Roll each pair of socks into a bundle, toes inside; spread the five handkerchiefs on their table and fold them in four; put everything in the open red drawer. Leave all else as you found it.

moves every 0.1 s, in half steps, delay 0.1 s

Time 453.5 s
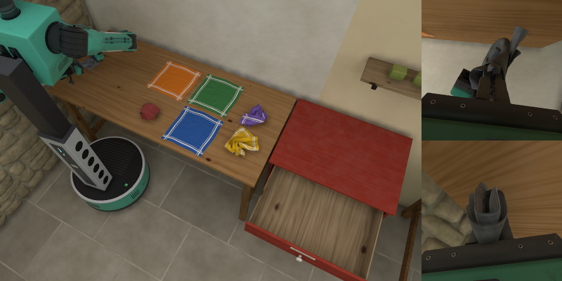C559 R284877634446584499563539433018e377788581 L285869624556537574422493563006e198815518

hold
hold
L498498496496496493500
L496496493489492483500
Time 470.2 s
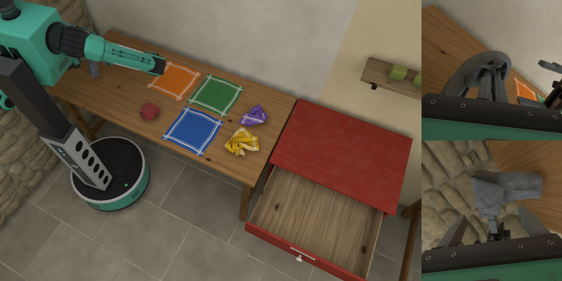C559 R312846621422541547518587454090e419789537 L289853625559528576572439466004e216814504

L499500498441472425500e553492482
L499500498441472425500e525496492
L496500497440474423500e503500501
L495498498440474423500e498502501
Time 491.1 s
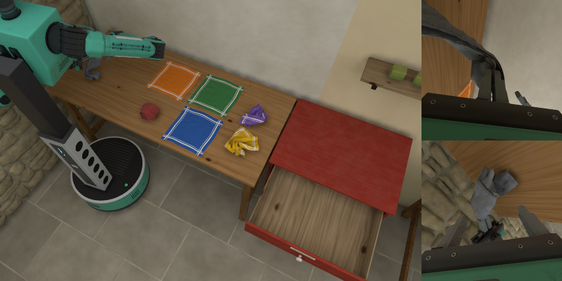C559 R316845624432571518546560435090e419779555 L290856627559530575519405523003e206816512

L497500499561528575500
L497498499559528575500
L499498498559528575500
L499498498559528575500
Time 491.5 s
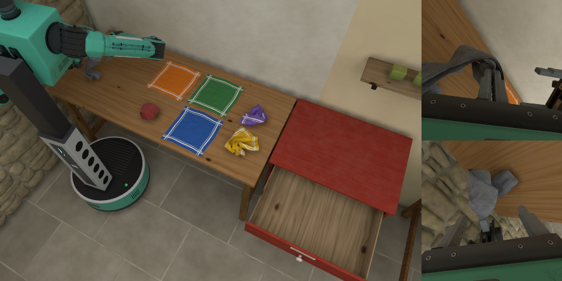C559 R316845624432572518546560435090e419779555 L290856627559529575568431473004e203816515

L499498498559528575500
L499498498559528575500
L499498498559528575500
L497498499560528577500
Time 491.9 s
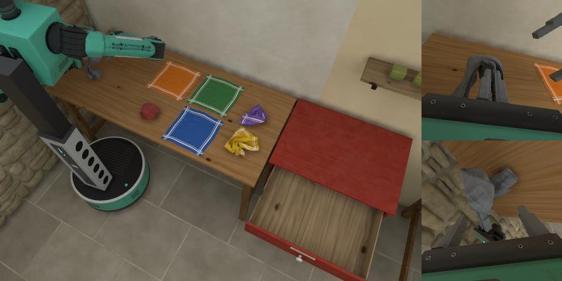C559 R316845624432572518546560435090e419779555 L290856627559529575580488442004e201816517

L499498498560528577500
L499498498556526570500e478500523
L499498498533516544500
L499498498512506514500
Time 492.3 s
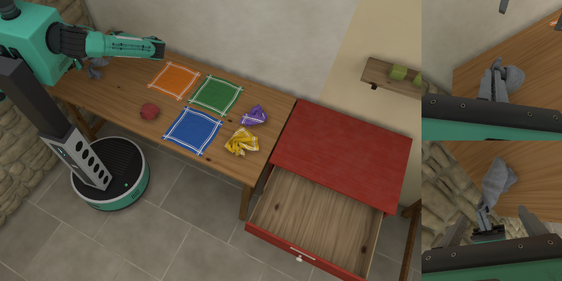C559 R316845624432572518546560435090e419779555 L290856627559529575550560438004e197816520

hold
hold
hold
hold
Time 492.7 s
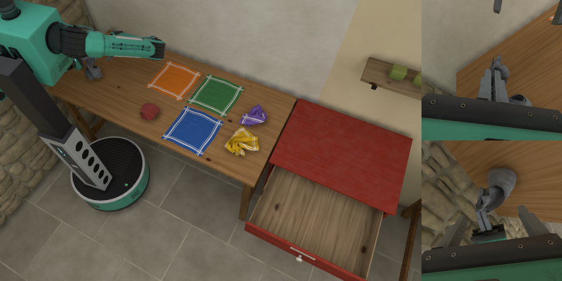C559 R316845624432572518546560435090e419779555 L290856627559529575548562438004e196816521

hold
hold
hold
hold
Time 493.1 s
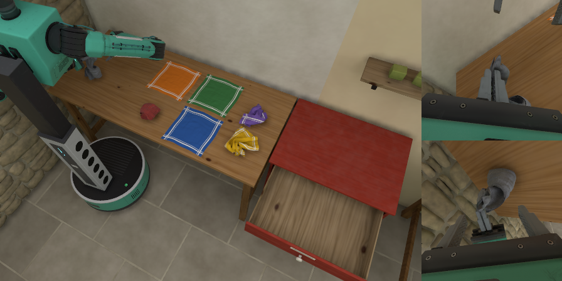C559 R316845624432572518546560435090e419779555 L290856627559529575548562438004e196816521

hold
hold
hold
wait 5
R499474498504500498500 L500478500499500494500
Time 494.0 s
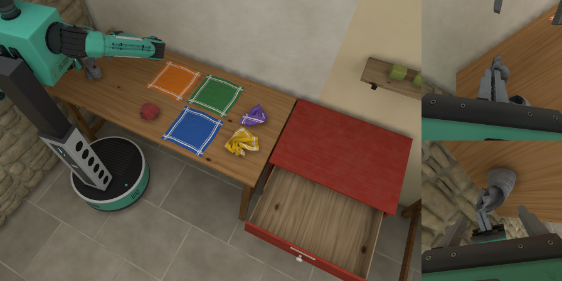C559 R316845624432572518546560435090e419779555 L290856627559529575548562438004e196816521

R500448496507502496497e518470504 L503456501498500487500
R500436496509502495500e520468503 L504446500497500486500
R497438495509500495500 L504446500499498485500e496498500
R500438496509500495500 L504448500499498485500e502498495
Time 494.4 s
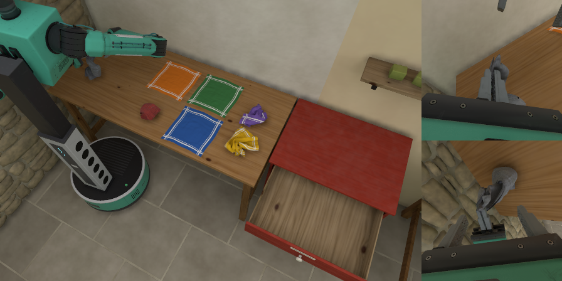C559 R316836624434572522547562437087e422774555 L291849628561526575553557437004e193815523

R500438496509500495500 L504448500499498485500
R500440496510500497500 L504448500499498485500
R500438496510500497497 L504448500499500485500
R500438496509502495500 L503446501499500485500
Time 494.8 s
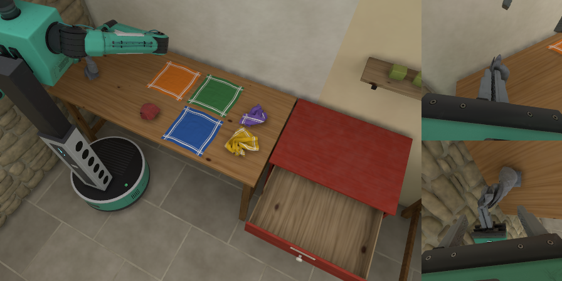C559 R316823623437572527549565441087e425769555 L292838628562520576560550438004e193815522

R498440496507502496500 L503446501499498485500
R498438496507500496500 L504448500497498486500
R500438496509500495500 L504448500497498486500
R500438496509500495500 L503448501499498485500
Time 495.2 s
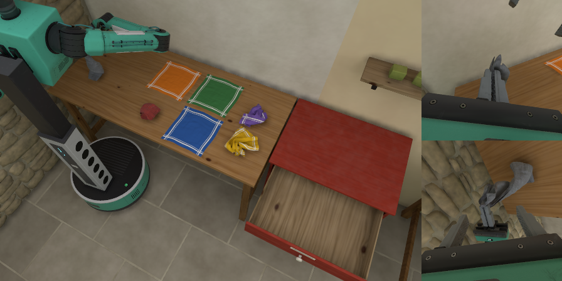C559 R316811623439573531550566444084e428764555 L293828629563515576565543438004e191815523

R498438496509500495497 L503448501498498483500
R498438496509500495497e507470510 L503448501498500483500
R498440496509502495500e507470510 L503446501499500485500
R498440496509502495500e505472511 L503448501499498485500
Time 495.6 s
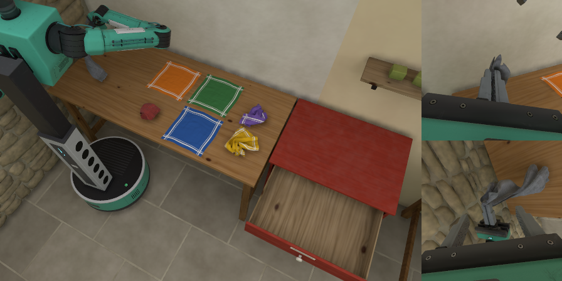C559 R316796622442572537553568449081e429759556 L294815629564508576571533437004e192815524

R500438496509500495500 L504448500499498485500
R500438496510500497500 L504448500499498485500
R500442496510500497500 L502452499497498486500
R498464496505500497500 L500468500
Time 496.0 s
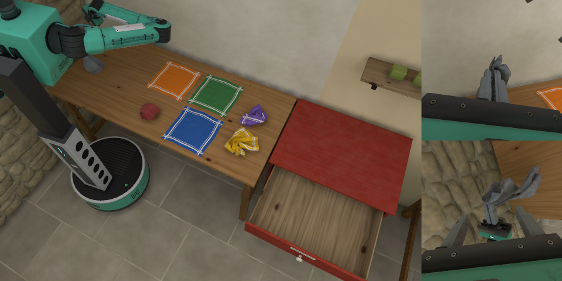C559 R317785622444572542554570453081e430753558 L295805630564503577574525438003e194816524

L499488498500500496500
L499498498
L499500498500500500500
hold
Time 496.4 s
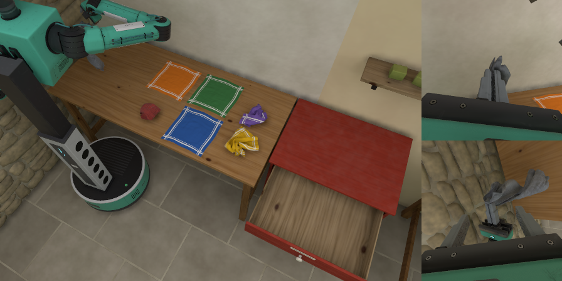C559 R316779621445571544555571455081e430750559 L296800630563500577576520438003e195817525

hold
hold
hold
L497498499
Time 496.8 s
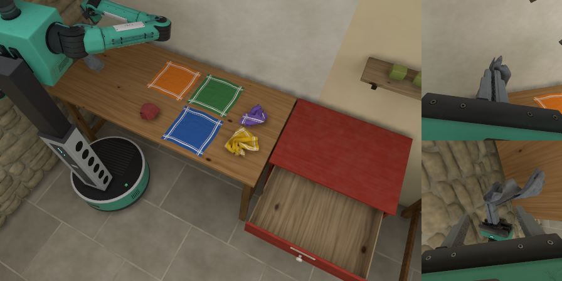C559 R316779621445571544555571455081e430751559 L296800630563500577576521438003e195817525

hold
L496498497
hold
hold
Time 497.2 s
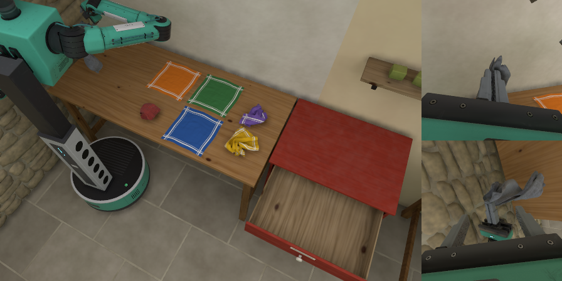C559 R316779621445571544555571455081e430751559 L296800630563500577576521438003e194817525

hold
hold
hold
hold
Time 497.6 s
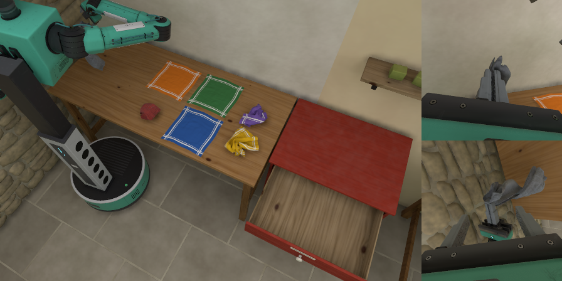C559 R316779621445571544555571455081e430751559 L296800630563500577576521438003e194816525

hold
hold
hold
hold
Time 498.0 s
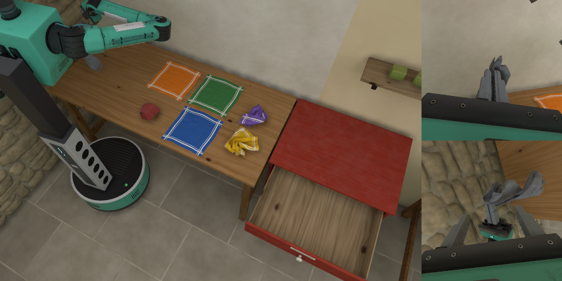C559 R316779621445571544555571455081e430751559 L296800630563500577576521438003e194816525

hold
hold
hold
hold
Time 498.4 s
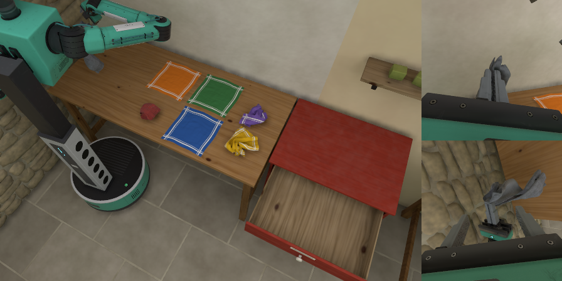C559 R316779621445571544555571455081e430751559 L296800630563500577576521438003e194816525

hold
hold
hold
hold
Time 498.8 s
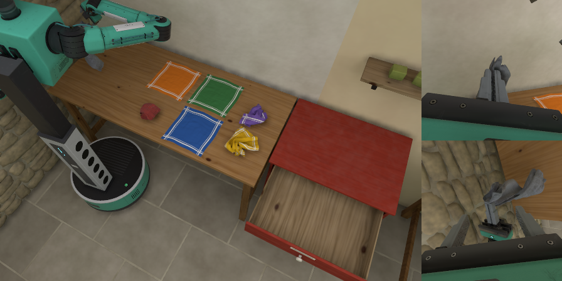C559 R316779621445571544555571455081e430751559 L296800630563500577576521438003e194816525

hold
hold
hold
hold
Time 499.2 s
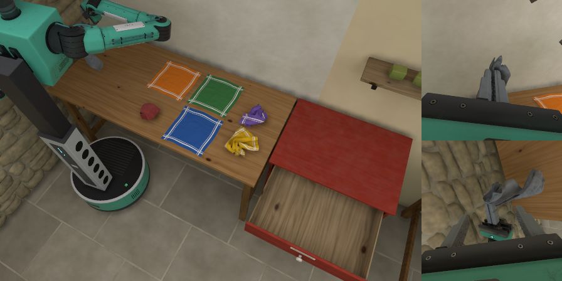C559 R316779621445571544555571455081e430751559 L296800630563500577576521438003e194816525

hold
hold
hold
hold
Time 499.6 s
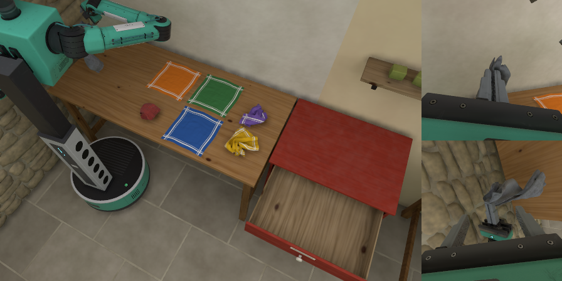C559 R316779621445571544555571455081e430751559 L296800630563500577576521438003e194816525

hold
hold
hold
hold
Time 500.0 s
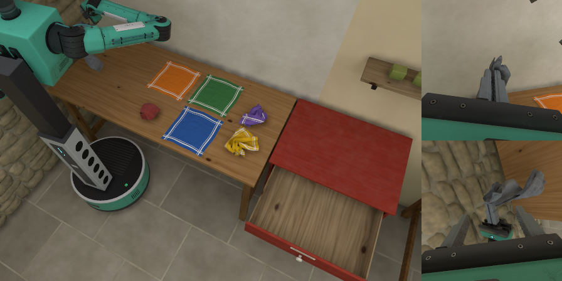C559 R316779621445571544555571455081e430751559 L296800630563500577576521438003e194816525

hold
hold
hold
hold
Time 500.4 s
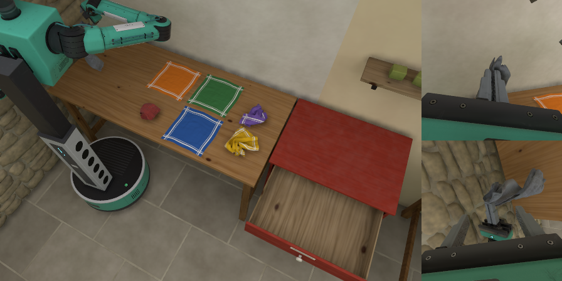C559 R316779621445571544555571455081e430751559 L296800630563500577576521438003e194816525

hold
hold
hold
hold
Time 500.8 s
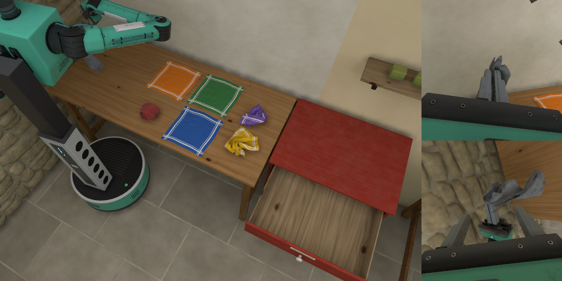C559 R316779621445571544555571455081e430751559 L296800630563500577576521438003e194816525

hold
hold
hold
hold
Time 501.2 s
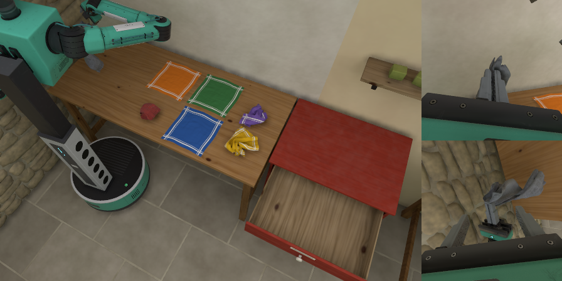C559 R316779621445571544555571455081e430751559 L296800630563500577576521438003e194816525

hold
hold
hold
hold
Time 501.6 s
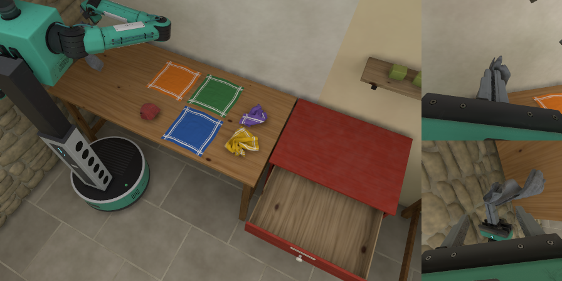C559 R316779621445571544555571455081e430751559 L296800630563500577576521438003e194816525

hold
hold
hold
hold
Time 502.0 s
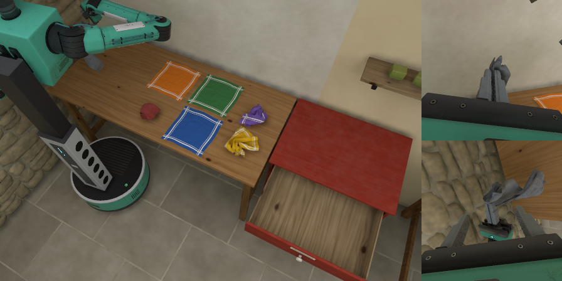C559 R316779621445571544555571455081e430751559 L296800630563500577576521438003e194816525

hold
hold
hold
hold
hold
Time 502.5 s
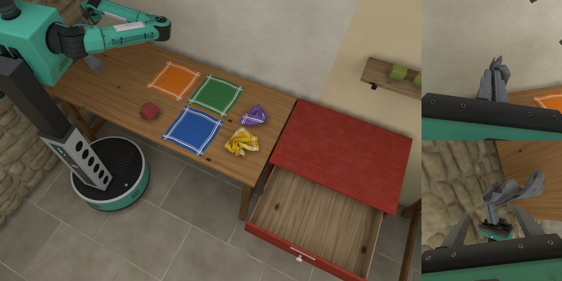C559 R316779621445571544555571455081e430751559 L296800630563500577576521438003e194816525

hold
hold
hold
hold
hold
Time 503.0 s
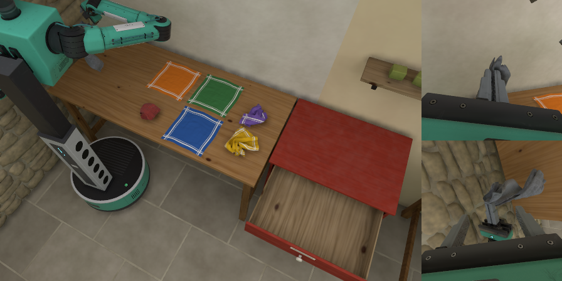C559 R316779621445571544555571455081e430751559 L296800630563500577576521438003e194816525

hold
hold
hold
hold
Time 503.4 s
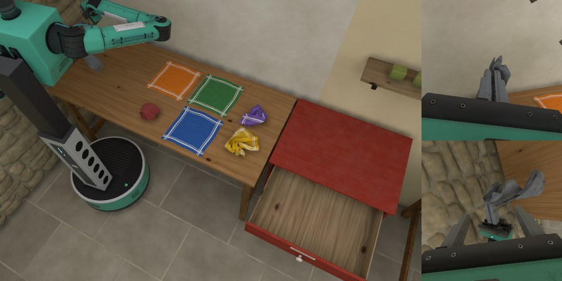C559 R316779621445571544555571455081e430751559 L296800630563500577576521438003e194816525

hold
R489506505493500490497
R480516513486500482500
R473518518483500480497
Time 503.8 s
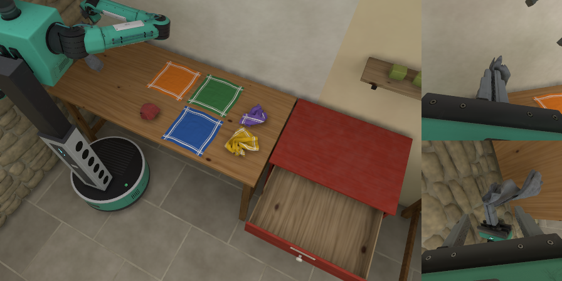C559 R316779622447573543557568454078e429750561 L296800630563500577576521438003e194816525

R474518520483500480495
R475518517483500480500
R476518515485500479500
R476518515484500477500
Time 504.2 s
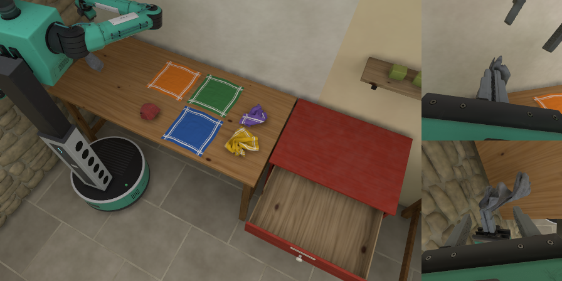C559 R310784627459585532566552446073e419746575 L295800631563500578576521438003e194816525

R477516516483500480495
R477516516483500480500
R477516516485500479500
R477514516485500479500
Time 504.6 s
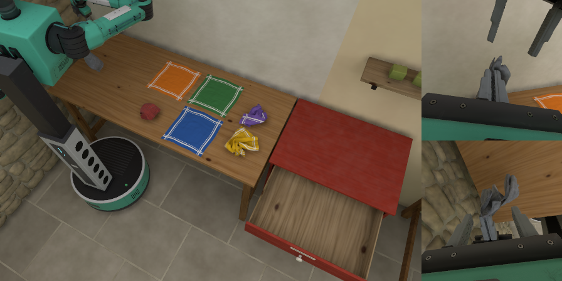C559 R305788631476595519574531440068e407742588 L295800630563500578576521438003e194816525

R480514514486500480500
R488508506490500489500
R497500499496500497497
R503498496500500500497 L503498496
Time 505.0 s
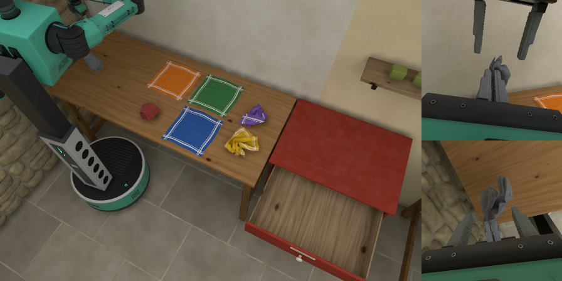C559 R301791634486599510577517438068e396740595 L295800631563500577576520438003e194816525

hold
hold
hold
hold
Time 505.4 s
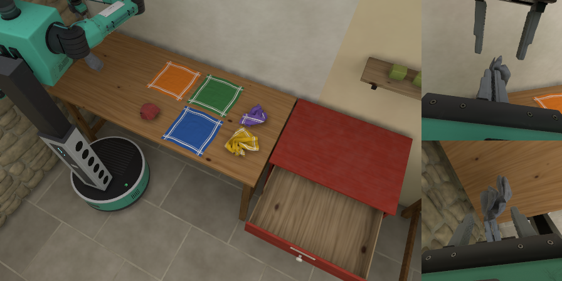C559 R301791634486599510577517438065e396740596 L295800630563500577576521438003e194816525

R501498497
hold
R504498498
hold
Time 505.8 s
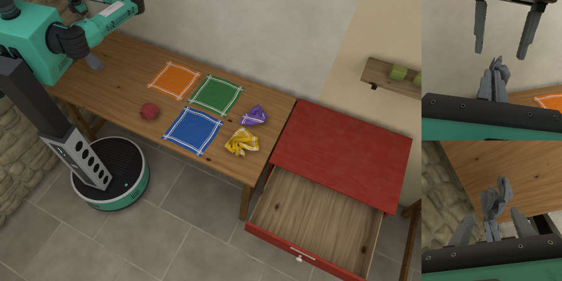C559 R301791634486599510577517438065e396740596 L295800630563500577576521438003e194816525

hold
hold
hold
hold
hold
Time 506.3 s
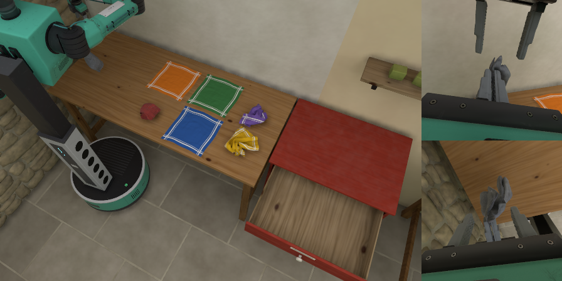C559 R301791634486599510577517438065e396740595 L295800630563500577576521438003e194816525

hold
hold
R497516499502500499503
R496532502502500499504
R495540503500500500500
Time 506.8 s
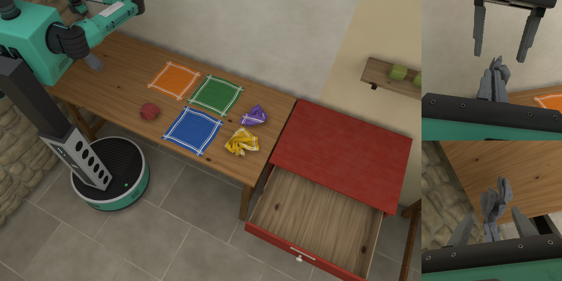C559 R301794634487599511577517438069e396740595 L295800630563500577576521438003e194816525

R492538502
R492538502
R494538501500500500503
R494538501
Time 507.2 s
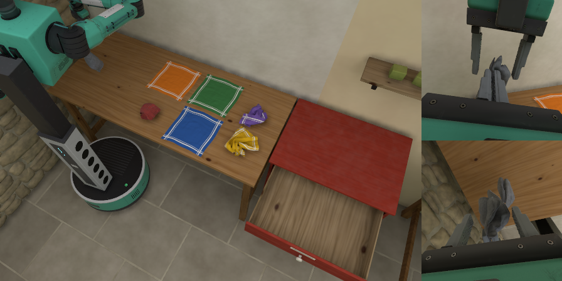C559 R300802635487599510577517438072e394745596 L295800630563500577576521438003e194816525

R495534503
R498522501
R499506498
hold
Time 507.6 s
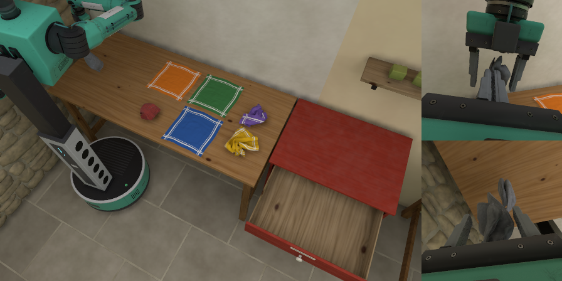C559 R299809636487599510577517438072e392749596 L295800630563500577576521438003e194816525

R500496496500500500486
hold
hold
hold
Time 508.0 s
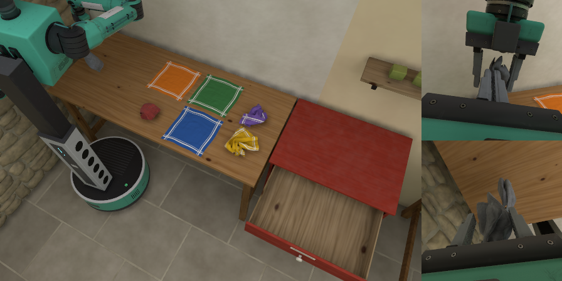C559 R299809636487599510577517438058e392749596 L295800630563500577576521438003e194816525

R499498498502500499485
hold
R501498497
R501498497501500502486
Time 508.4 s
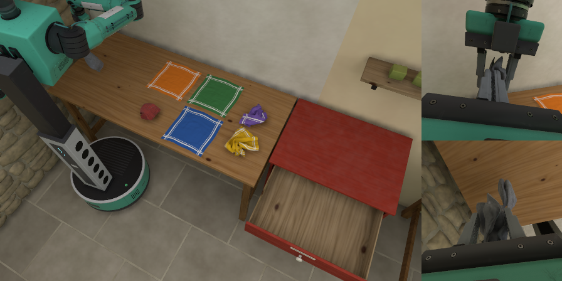C559 R299809636487599511577517438043e392749596 L295800630563500577576521438003e194816525

hold
hold
R501498497500500500485
hold
